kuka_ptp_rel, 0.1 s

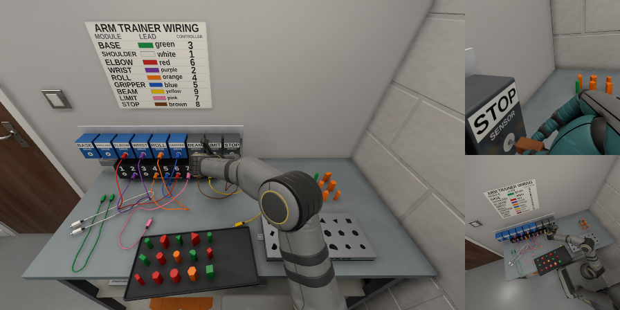R joints -13 35 28 86 98 -74 -3, 598 155 181, 78 3 -62, 4 -100 0, 3, tips 13 28 104, 14 50 105, 6 37 54. Torso joints 534. Base. Camera 25 159 667, 77 -1 -63, -1 -100 0

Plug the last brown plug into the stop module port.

GRIP(0.0)
